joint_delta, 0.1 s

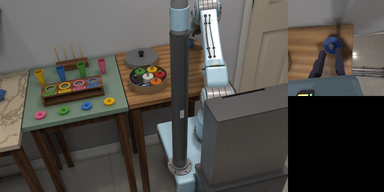R joints 13 53 -5 71 19 38 125, 764 -152 941, 46 8 -88, 16 -99 0, 28. Torso joints 535. Base. Camera -740 396 1798, 77 -12 -63, -21 -97 -8

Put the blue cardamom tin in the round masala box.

R496519499485505493503500 B500500500
